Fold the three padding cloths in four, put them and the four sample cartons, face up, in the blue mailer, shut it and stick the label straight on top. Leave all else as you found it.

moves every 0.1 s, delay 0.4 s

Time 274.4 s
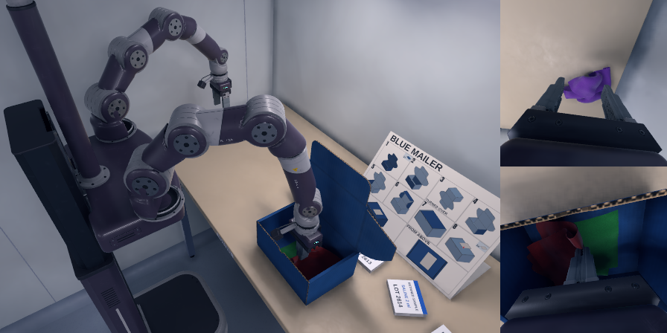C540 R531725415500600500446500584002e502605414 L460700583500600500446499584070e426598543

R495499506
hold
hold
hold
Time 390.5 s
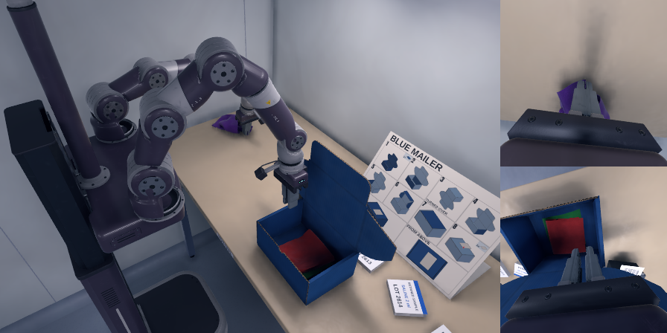C540 R522691434504600494446507584013e479578426 L484732582489598517416500445002e446635539

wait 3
L499491498500502499500
L498480496500503498500
L497469493500504496500
L496461491501505495500
L495458489501506496500
L495459488500506496500
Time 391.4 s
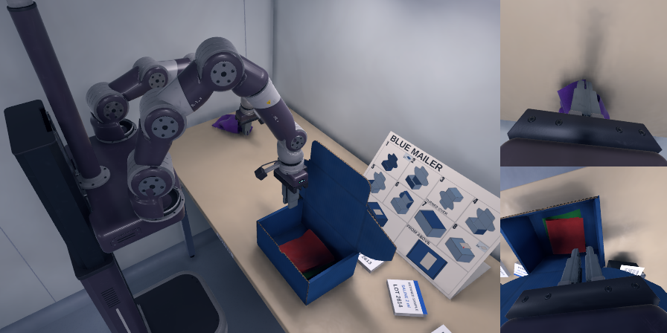C540 R522691435504600494446507584013e479578426 L484732582489598517416500446002e445633538

L494459488501507496500
L493460487501509497500
L493460485501509498500
L492461484502509497500
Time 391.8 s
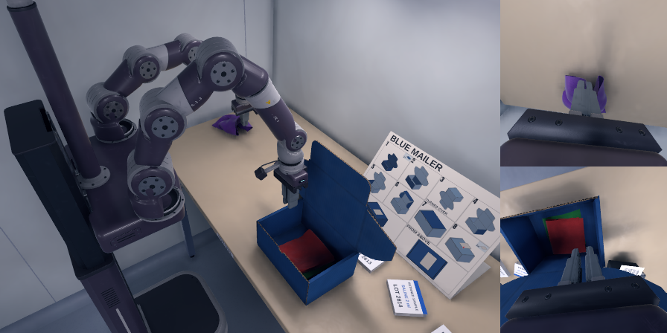C540 R522691434504600494446507584013e479578426 L483715578498598520412507453002e441615535

L491461484502509497500
L491462483501509498500
L491462482502510498500
L491462481502510498500
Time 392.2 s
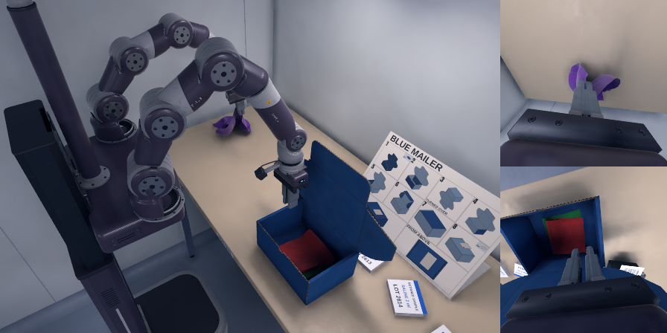C540 R522691434504600494446507584013e479578426 L480698573506597522407513465002e434597529

L491462481502509499500
L490463481502509500500
L490464479502509500500
L490464478503509500500
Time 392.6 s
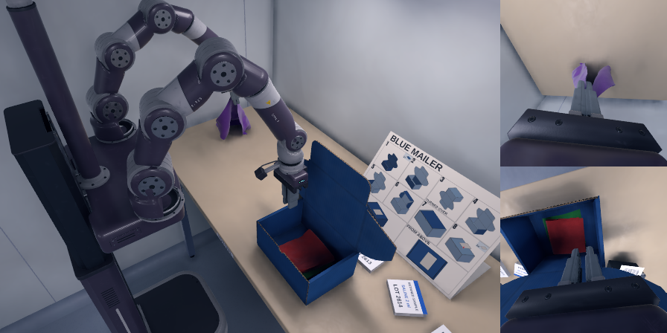C540 R522691434504600494446507584013e479578426 L477681565514596524404519479002e424583521

L489464478503509500500
L489464478502509500500
L489465477502509500500
L490467477502509501500
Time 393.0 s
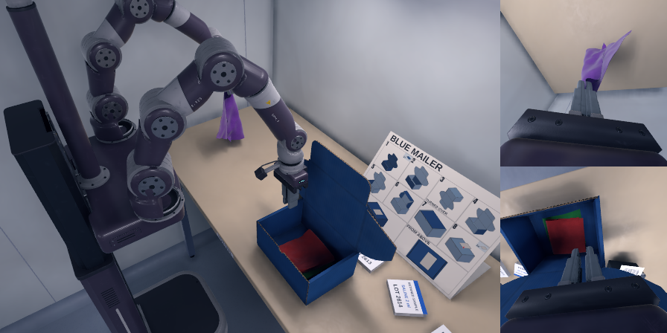C540 R522691434504600494446507584013e479578426 L473667558518595525403521491002e413572511

L491473481502507501500
L493481486501505500500
L497490493500503500500
hold
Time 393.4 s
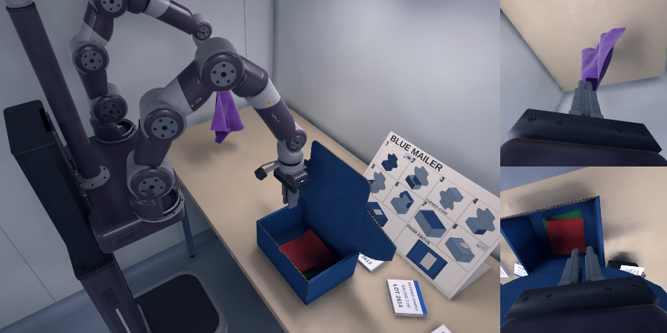C540 R522691434504600494446507584013e479578426 L467650547523593528403522507002e400565501

L499499500
hold
hold
hold
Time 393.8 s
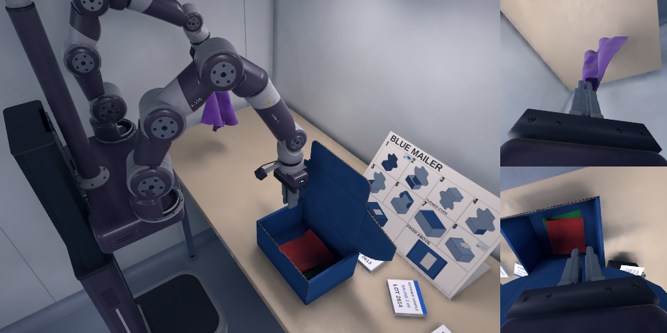C540 R522691434504600494446507584013e479579426 L465641541525593528404522516002e392563497

hold
hold
hold
hold
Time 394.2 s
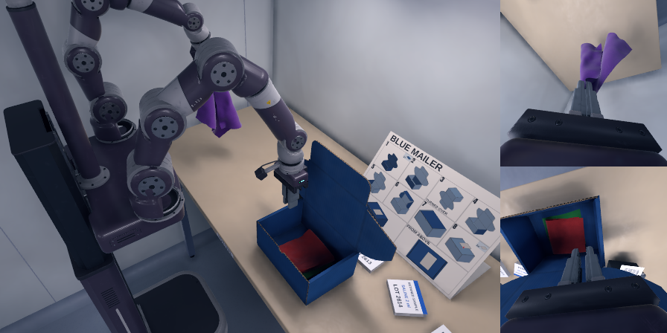C540 R522691434504600494446507584013e479578426 L465641541525593527404521516002e392563497

L499499499
hold
hold
hold
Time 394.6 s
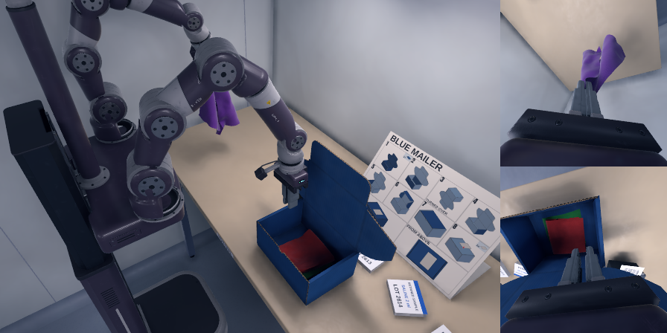C540 R522691434504600494446507584013e479578426 L465641541525593527404521516002e392563497

hold
hold
hold
hold
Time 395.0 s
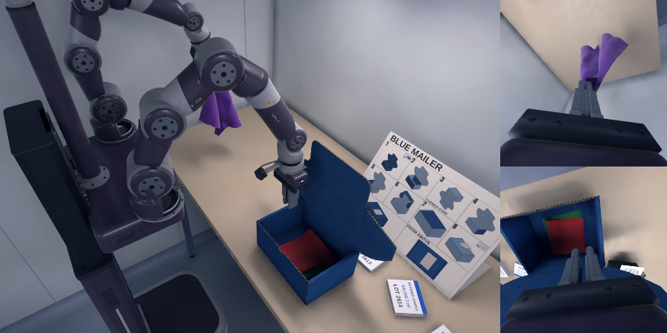C540 R522691434504600494446507584013e479578426 L465641541525593527404521516002e392563497

hold
hold
hold
hold
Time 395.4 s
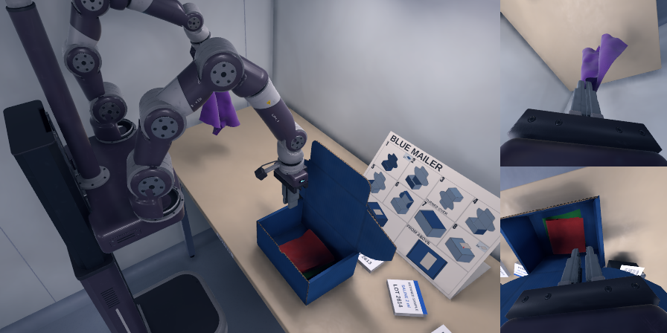C540 R522691434504600494446507584013e479578426 L465641541525593527404521516002e392563497

hold
hold
hold
hold
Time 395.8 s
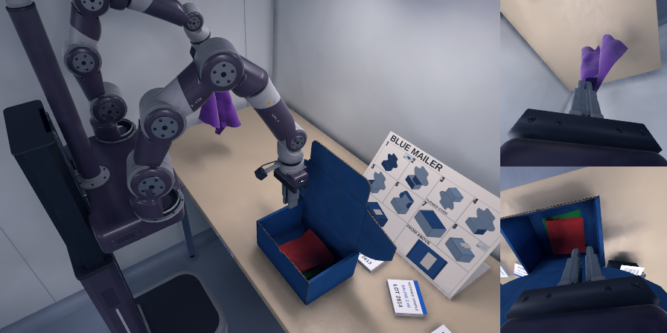C540 R522691434504600494446507584013e479578426 L465641541525593527404521516002e392563497

hold
hold
hold
hold
